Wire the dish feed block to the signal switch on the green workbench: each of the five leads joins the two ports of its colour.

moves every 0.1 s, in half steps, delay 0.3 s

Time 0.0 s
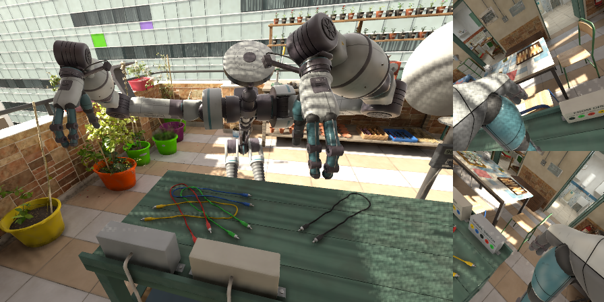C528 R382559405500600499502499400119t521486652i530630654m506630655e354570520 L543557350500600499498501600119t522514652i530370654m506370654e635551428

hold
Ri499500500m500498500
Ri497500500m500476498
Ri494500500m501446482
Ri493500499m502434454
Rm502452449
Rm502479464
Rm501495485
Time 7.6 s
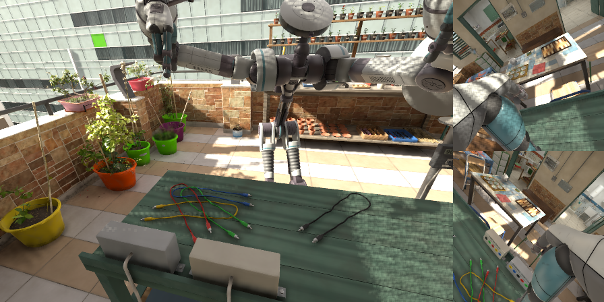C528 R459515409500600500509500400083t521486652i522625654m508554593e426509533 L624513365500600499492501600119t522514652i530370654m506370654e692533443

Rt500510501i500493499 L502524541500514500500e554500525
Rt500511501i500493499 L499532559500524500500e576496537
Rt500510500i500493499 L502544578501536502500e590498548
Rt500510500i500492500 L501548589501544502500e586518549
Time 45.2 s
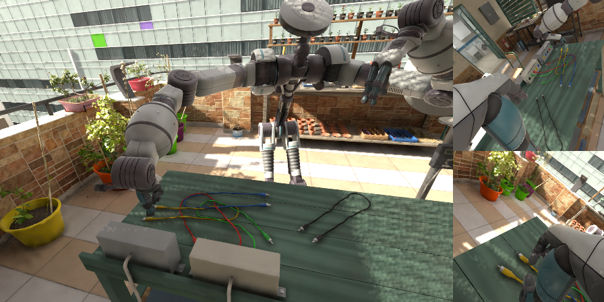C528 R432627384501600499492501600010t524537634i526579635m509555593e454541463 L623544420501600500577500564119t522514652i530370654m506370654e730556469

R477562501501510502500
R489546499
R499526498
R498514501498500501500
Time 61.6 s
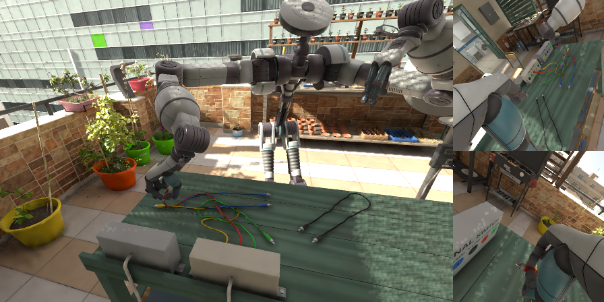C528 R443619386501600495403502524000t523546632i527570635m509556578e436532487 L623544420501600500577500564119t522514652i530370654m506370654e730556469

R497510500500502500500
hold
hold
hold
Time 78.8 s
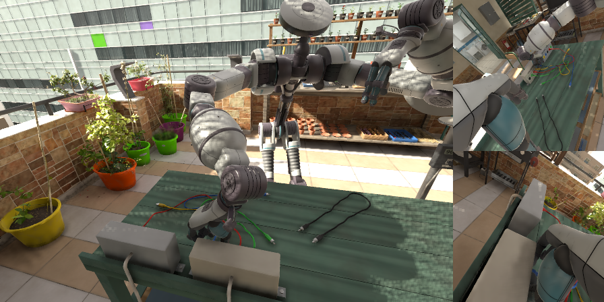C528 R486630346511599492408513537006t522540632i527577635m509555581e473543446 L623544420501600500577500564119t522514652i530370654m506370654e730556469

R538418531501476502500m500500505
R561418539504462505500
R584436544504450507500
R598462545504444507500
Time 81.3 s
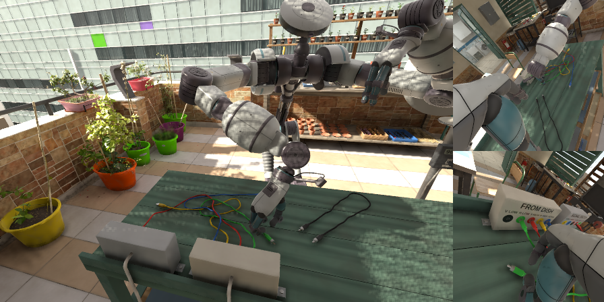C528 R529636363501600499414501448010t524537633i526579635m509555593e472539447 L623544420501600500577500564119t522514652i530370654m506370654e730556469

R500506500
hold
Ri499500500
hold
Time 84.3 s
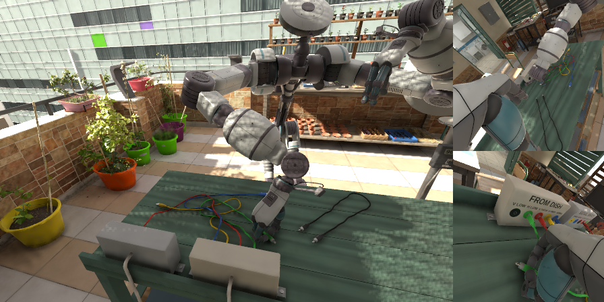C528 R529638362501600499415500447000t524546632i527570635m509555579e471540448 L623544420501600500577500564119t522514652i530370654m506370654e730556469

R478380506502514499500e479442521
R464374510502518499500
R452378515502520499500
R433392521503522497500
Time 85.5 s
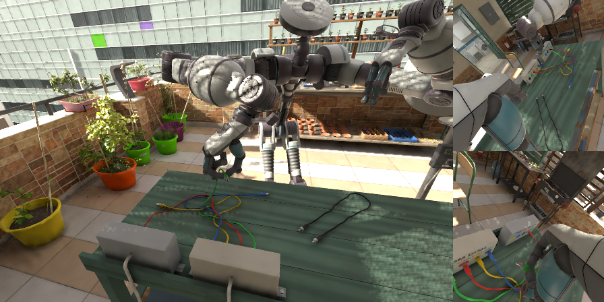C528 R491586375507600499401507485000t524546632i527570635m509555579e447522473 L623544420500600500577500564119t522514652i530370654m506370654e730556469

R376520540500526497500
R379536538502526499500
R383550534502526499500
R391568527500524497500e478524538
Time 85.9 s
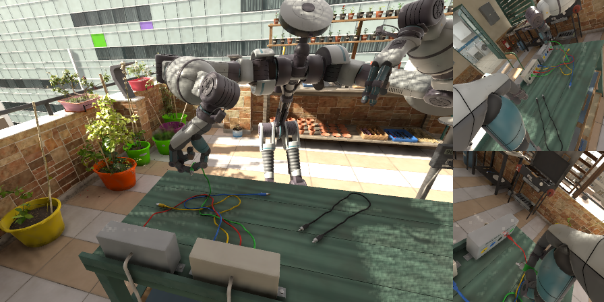C528 R466587383510599497401510504000t524546632i527570635m509555579e437526487 L623544420500600500577500564119t522514652i530370654m506370654e730556469

R399584522499524498500e484522530
R415598516499522498500
R430608511499520498500
R447608504497516500500
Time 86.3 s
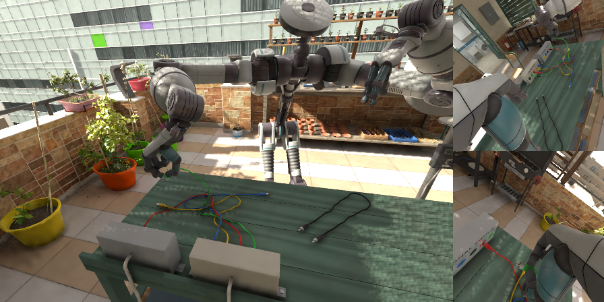C528 R445598388511599496403512519000t524546632i527570635m509555579e433530494 L623544420500600500577500564119t522514652i530370654m506370654e730556469

R462598499498512501500
R479572497498508501500
R490546498
R496520498
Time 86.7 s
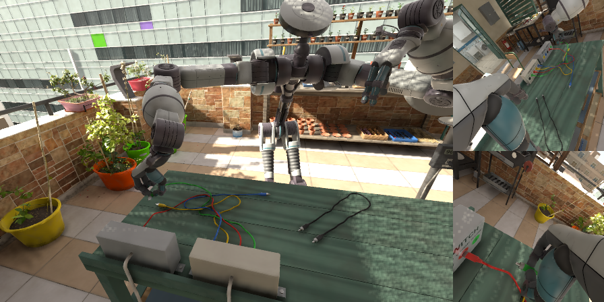C528 R431621390512599494407513533000t524546632i527570635m509555579e432537495 L623544420501600500577500564119t522514652i530370654m506370654e730556469

R498508501
hold
hold
hold
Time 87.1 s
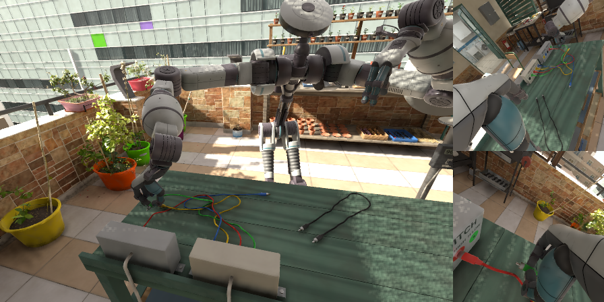C528 R430627389512599493407513535000t524546632i527570635m509555579e433538493 L623544420501600500577500564119t522514652i530370654m506370654e730556469

R490502482e508492485
R477504464
R461508438500498500500
R451514420
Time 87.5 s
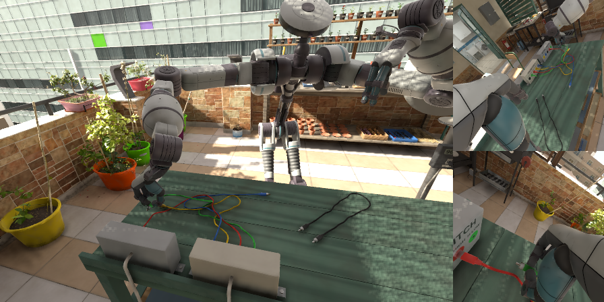C528 R429628388512599493407513534000t524546632i527570635m509555579e433538492 L623544420501600500577500564119t522514652i530370654m506370654e730556469

R458514419500498500500
R475510432
R489504457498498501500
R494500478
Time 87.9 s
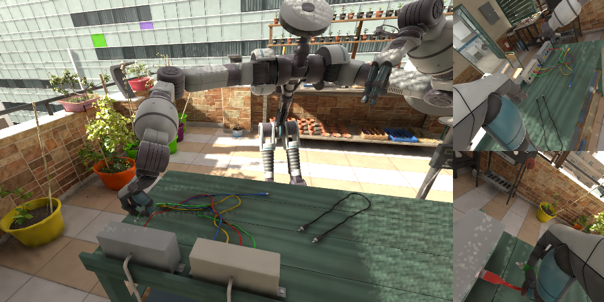C528 R421630374513599494407514534000t524546632i527570635m509555579e441539479 L623544420501600500577500564119t522514652i530370654m506370654e730556469

R496498493
R499498498
hold
hold
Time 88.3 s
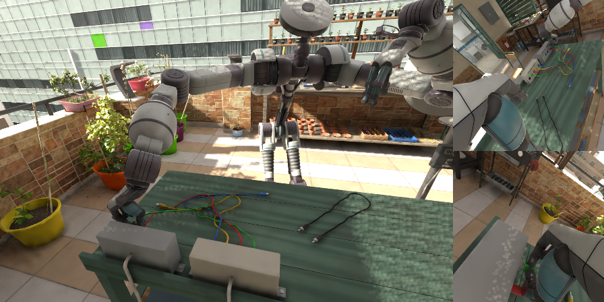C528 R419631368513599494407514533000t524546632i527570635m509555579e445540474 L623544420501600500577500564119t522514652i530370654m506370654e730556469

hold
R499500493
R498500489
R498502486
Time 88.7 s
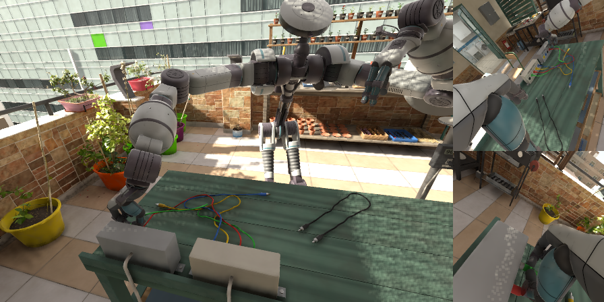C528 R419631368512599493407514533000t524546632i527570635m509555579e445540474 L623544420501600500577500564119t522514652i530370654m506370654e730556469

R498502486
R498500483
R500500479
R500500473
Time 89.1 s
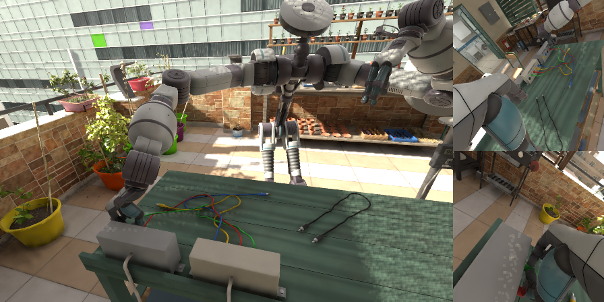C528 R419631366512599493407514533000t524546632i527571635m509555579e446541472 L623544420501600500577500564119t522514652i530370654m506370654e730556469

R502500472
R503500473
hold
hold
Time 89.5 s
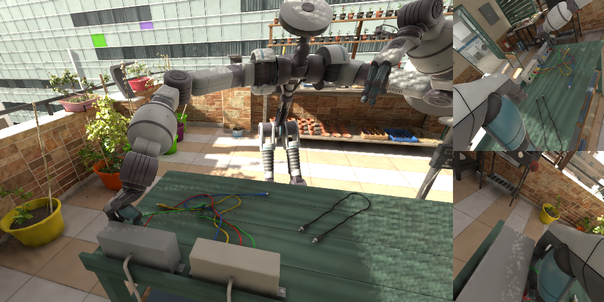C528 R418631364512599493407514533000t521547632i527571635m509555579e449542469 L623544421501600500577500564119t522514652i530370654m506370654e730556469

hold
R503500495
R503500503
R503502503
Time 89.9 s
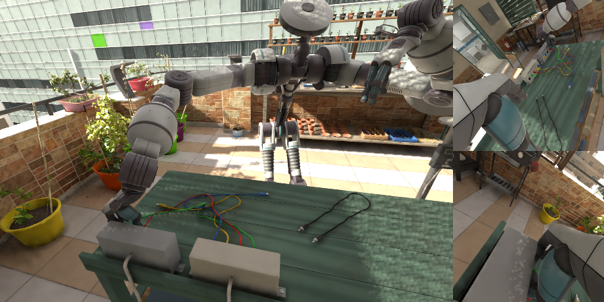C528 R418631364512599493407514534000t520547632i527571635m509555579e449542468 L623544421501600500577500564119t522514652i530370654m506370654e730556469

hold
R503500500
hold
hold
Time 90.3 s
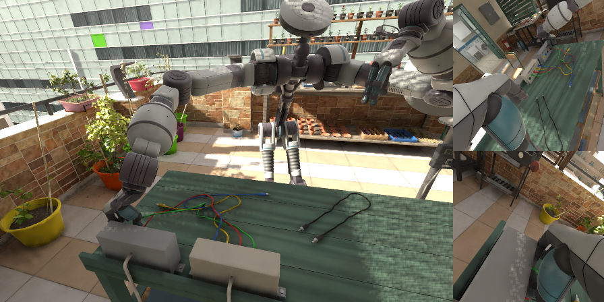C528 R418631364512599493407514533000t522546632i527571635m509555579e448541470 L623544420501600500577500564119t522514652i530370654m506370654e730556469

Rt502512494i502487493
R502500499t499500500i500499500
R500500497t500499500i501500500
R500498497i500501500
R500498497t501500499
Rt501499499i500501499
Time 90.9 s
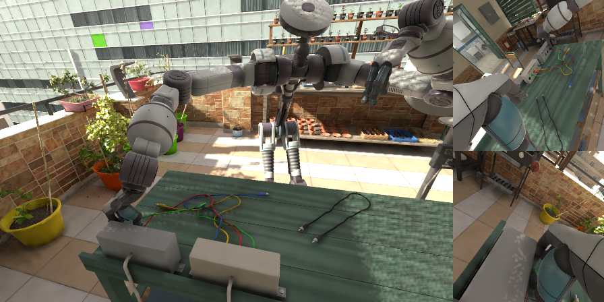C528 R418631364512599493407514533000t522545633i527571636m509555579e448541470 L623544420501600500577500564119t522514652i530370654m506370654e730556469

R499496498t501495500i500504499m500500501
R500492500t501491501i499508499m500499506
R501486502t501494501i499506500m500498509e498486501
R501478504t501498501i499503500m500499509
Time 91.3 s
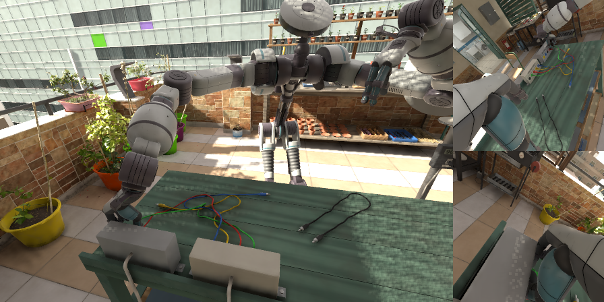C528 R418630364512599493407514533000t522544632i527573636m509555579e448541469 L623544420501600500577500564119t522514652i530370654m506370654e730556469

R504456507m500500507
R511436509500502500500
R530412513501506502500m500501503
R554402516501508502500
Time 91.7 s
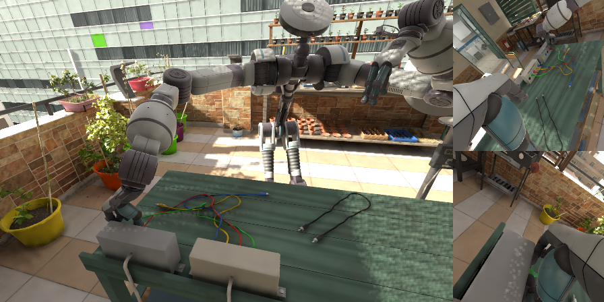C528 R418627364512599493406514533009t523537633i526580635m509553589e447538471 L623544420501600500577500564119t522514652i530370654m506370654e730556469

R581404514501510502500
R601420512503512500500
R619440508504514502500e517468483
R626454504504516502500
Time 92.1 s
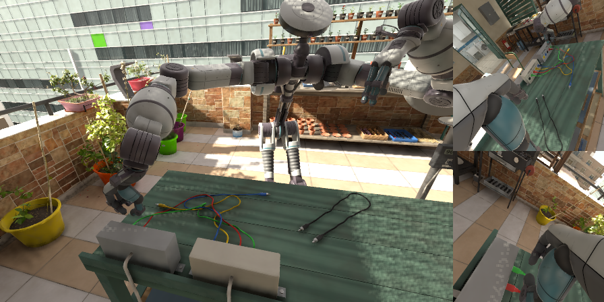C528 R426609367511599492408513536009t524538633i526580635m509554593e444531475 L623544420501600500577500564119t522514652i530370654m506370654e730556469

R630468503504516502500
R635476502504516502500
R635486502506518500500e546484449
R638490499506520500500e556470445
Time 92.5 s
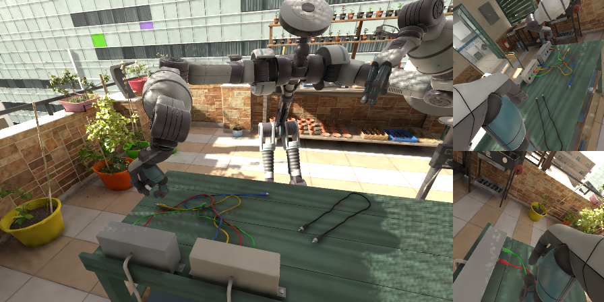C528 R449597369508599492412511546009t524538633i526580635m509555593e448526471 L623544420501600500577499564119t522514652i530370654m506370654e730556469

R638494499504520502500e562466443
R638498499504518502500e569460442
R638502499504520502500e573470441
R636502497503520500500e576478441
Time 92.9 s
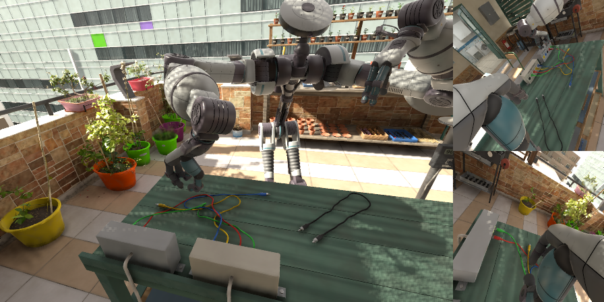C528 R475594369506600493418509557009t524538633i526580635m509555593e457521461 L623544420501600500577499564119t522514652i530370654m506370654e730556469

R636508497506520500500e583478440
R636510497504520499500e587484442
R636516497503518500500e587496445
R633522500503518500500e581512450
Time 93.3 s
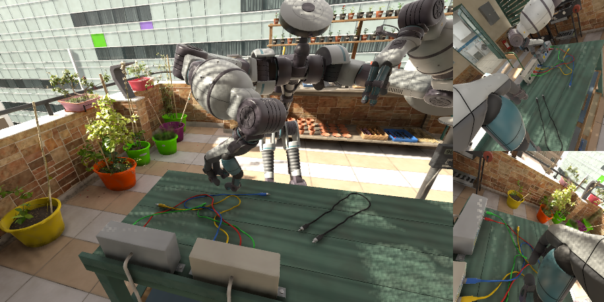C528 R499594370504600494425507566009t524538633i526580635m509555593e468517453 L623544420501600500577499564119t522514652i530370654m506370654e730556469

R632528499503518500500e588516449
R628538500503516500500
R625548500503514500500
R619558499503514500500
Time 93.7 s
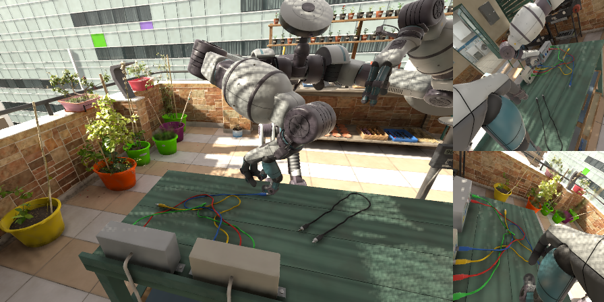C528 R530597369502600496436505577009t524538633i526580635m509555593e490516439 L623544420501600500577499564119t522514652i530370654m506370654e730556469

R606574500503514500500
R591582500502512499500
R565580501502508499500
R544568501
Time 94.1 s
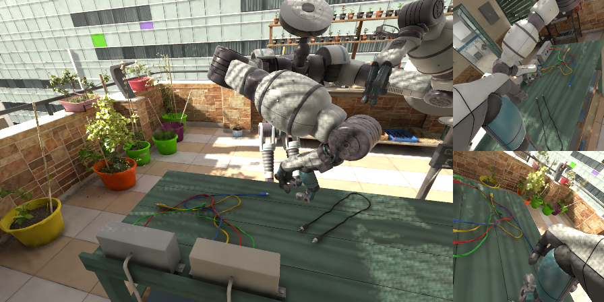C528 R551606370501600497443503582009t524538633i526580635m509555593e503522433 L623544420501600500577499564119t522514652i530370654m506370654e730556468

R525550502499502498500
R515532502e517510495
R506514500e507500499
hold
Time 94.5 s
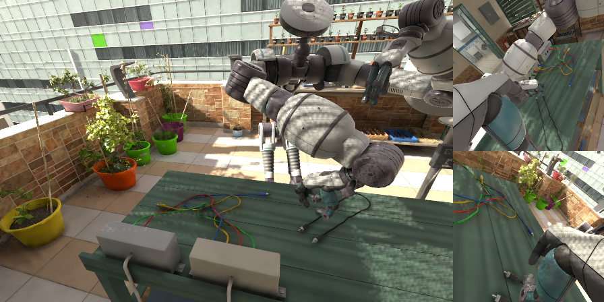C528 R566621370500600499449501586009t524538633i526580635m509555593e516533428 L623544420501600500577499564119t522514652i530370654m506370654e730556468

hold
hold
hold
R493512504499502498500
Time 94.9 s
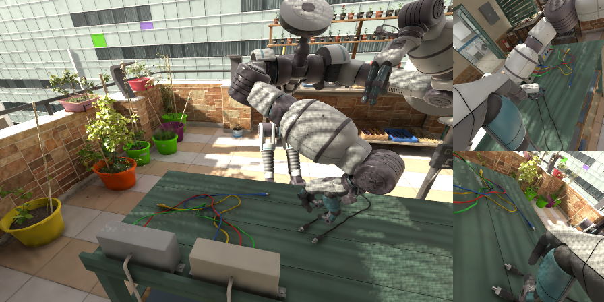C528 R568626370501600499449502586009t524538633i526580635m509555593e518535428 L623544420501600500577500564119t522514652i530370654m506370654e730556469

R484528506497502497500
R475550511495504497500
R472562511493504495500
R480560507493504495500
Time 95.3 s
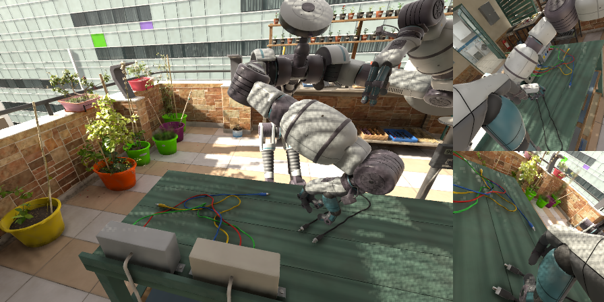C528 R567627370502600498450503586009t524538633i526580635m509555593e516535428 L623544420501600500577500564119t522514652i530370654m506370654e730556469

R490544504
R498526501
R500514500
R502506499
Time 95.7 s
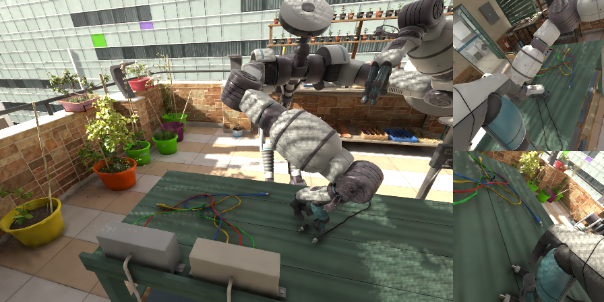C528 R563638371505600494452508587009t524538633i526580635m509555593e510540429 L623544420501600500577500564119t522514652i530370654m506370654e730556469

hold
R500500500
hold
hold
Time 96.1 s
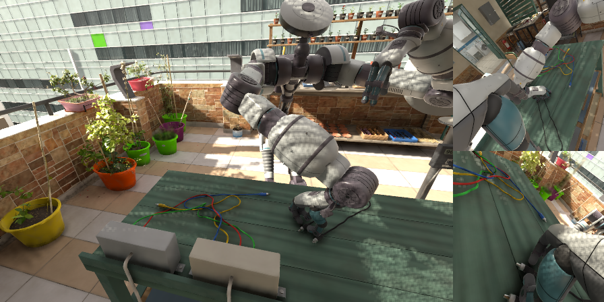C528 R563641371505600493452508587009t524538633i526580635m509555593e511542429 L623544420501600500577500564119t522514652i530370654m506370654e730556469

Rt500503500i500497500
R500502500t500504500i500495500
hold
Rt500503500i500495500
Ri500495500
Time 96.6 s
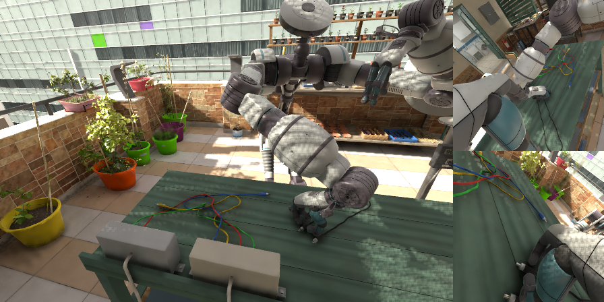C528 R563641371505600493452508587005t524540633i526577635m509555593e511542429 L623544420501600500577500564119t522514652i530370654m506370654e730556469

Rt500502500
Rt500498500i500495500
Rt501504498i501496498m500500499
Rt502514493i502488493m500500496
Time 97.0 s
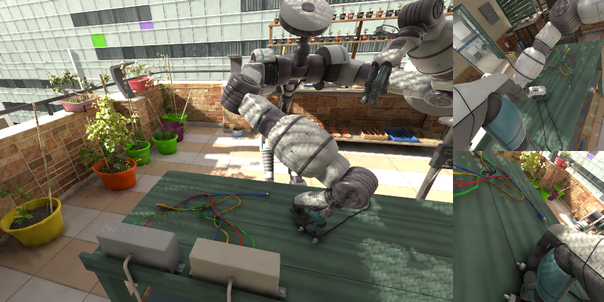C528 R563641372505600493452508587001t524542633i527572635m509555593e511542429 L623544420501600500577500564119t522514652i530370654m506370654e730556469

Rt504524486i504482487
Rt504524486i505479486m500500496
Rt504525487i505477485m500500496
Rt503524487m500500496
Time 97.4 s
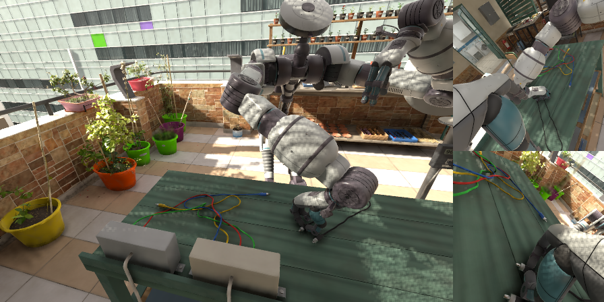C528 R563641372505600493452508587000t524544632i527570635m509555590e511542429 L623544420501600500577500564119t522514652i530370654m506370654e730556469

Rm500500496
Rm500500496
R500500500
R500496500t504523487m500500496
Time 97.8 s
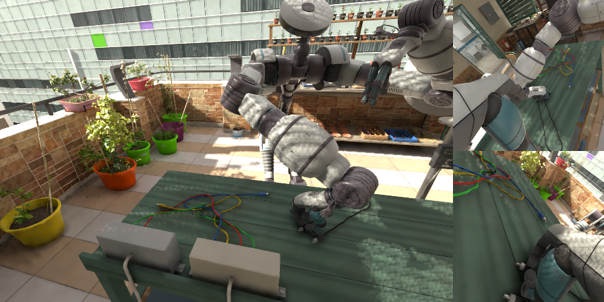C528 R563641372504600493452508587000t524545632i527570635m509555585e511542429 L623544420501600500577500564119t522514652i530370654m506370654e730556469

R500488500
R499476498500498500500
R497454497501494502500i505476484m500501498
R495430497503488503500
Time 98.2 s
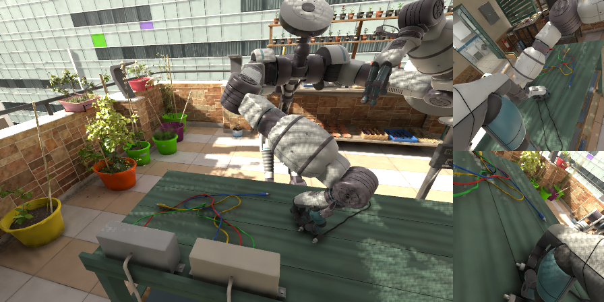C528 R563641372504600493452508587000t524545632i527570636m509555580e511541429 L623544420501600500577500564119t522514652i530370654m506370654e730556469

R485410495507476508500e504442502
R469402492509462511500
R447418488512452514500
R427446484512448516500
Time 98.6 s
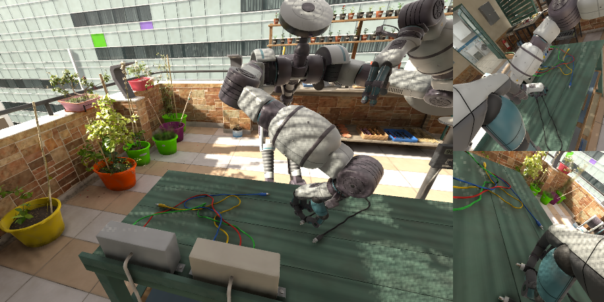C528 R561628371503600495444505583000t524545632i527570636m509556578e510534429 L623544420501600500577500564119t522514652i530370654m506370654e730556469

R412488479510448518500
R411518472507450517500
R425546470506456516500
R450554470502466514500
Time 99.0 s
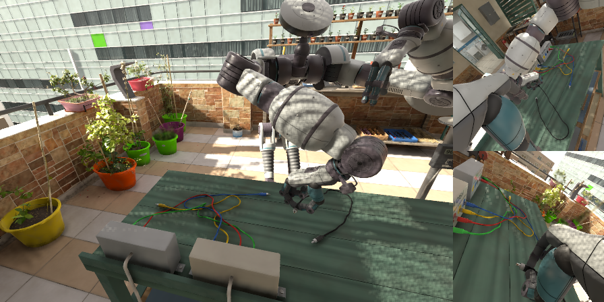C528 R548616368493600502419494559000t524545632i527570636m509556578e508524431 L623544420500600500577500564119t522514652i530370654m506370654e730556469

R473550476499478508500
R487536485498488504500e512510495
R493518492500494503500e509502498
hold
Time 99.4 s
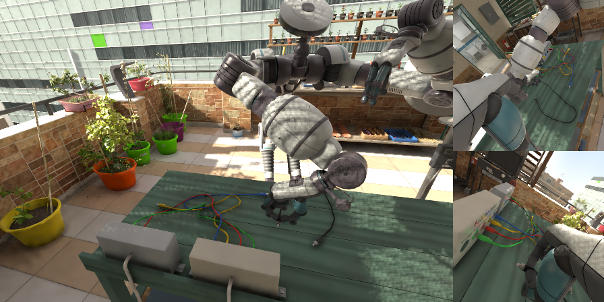C528 R536625362484599502409485537000t524545632i527570636m509556578e507528431 L623544420501600500577500564119t522514652i530370654m506370654e730556469

R499502498498500501500i505476482
hold
R500500500
R496502495
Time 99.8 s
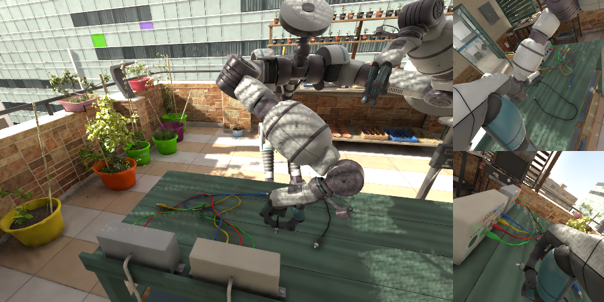C528 R535627361483599501408484535000t524545632i527570636m509556578e508528430 L623544420501600500577500564119t522514652i530370654m506370654e730556469

R486504481500498500500
R471508458497496500500
R459514432496494501500
R457516421493494501500
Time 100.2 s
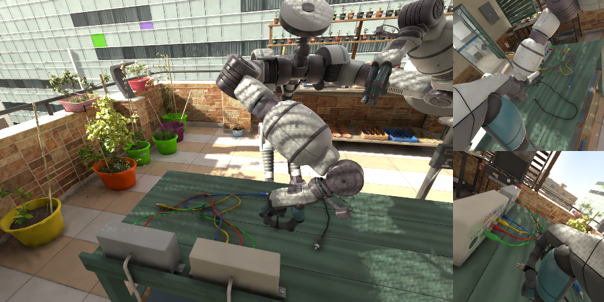C528 R534628360483599501408484535000t524545632i528570636m509556578e509529430 L623544420501600500577500564119t522514652i530370654m506370654e730556469

R468514427
R482506444
R492502467
R497500484
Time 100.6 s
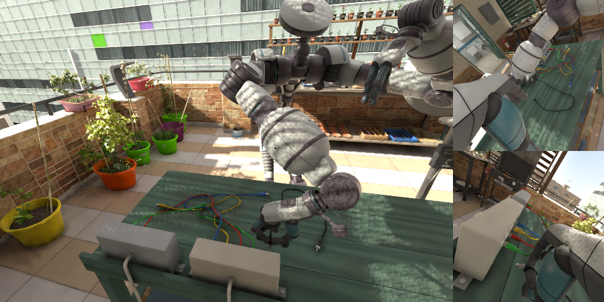C528 R526630346483598498407484533000t524545632i528570636m509556578e513534429 L623544420501600500577499564119t522514652i530370654m506370654e730556469

hold
hold
hold
R502500499
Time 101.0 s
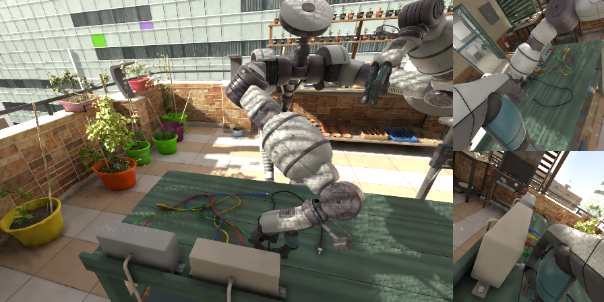C528 R525631341483598497407484532000t524545632i528570636m509556578e516537428 L623544420501600500577500564119t522514652i530370654m506370654e730556469

hold
R502500496t505522488i505476482
R499500490
R498500486
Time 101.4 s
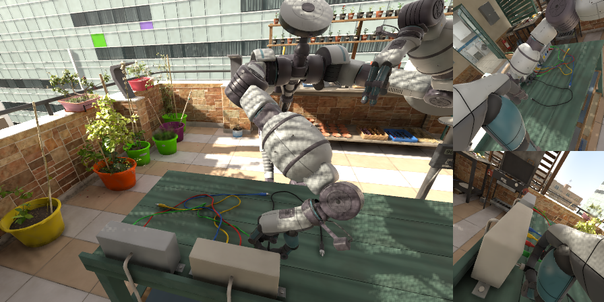C528 R525631341483598497407485532000t524545632i528570636m509556578e516536428 L623544420501600500577500564119t522514652i530370654m506370654e730556469

R497500484
R498500483
R498500480
R500500476
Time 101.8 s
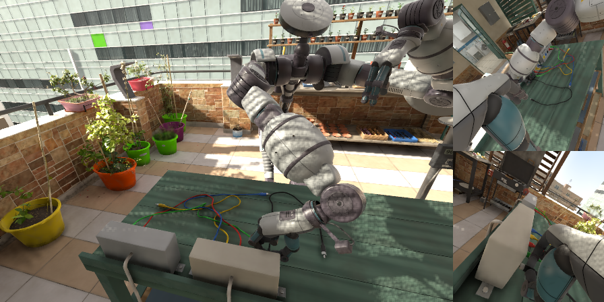C528 R525631339483598497407485532000t524545632i527570636m509556578e518538427 L623544420501600500577500564119t522514652i530370654m506370654e730556469

R500500473
R500500476t504523486i505477484
R501500480
hold
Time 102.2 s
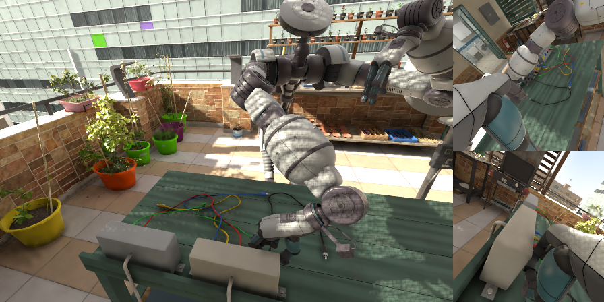C528 R525631337483598497407485533000t523546632i527570636m509556578e520540427 L623544421501600500577500564119t522514652i530370654m506370654e730556469

hold
R500500494
R500500506
R500502506
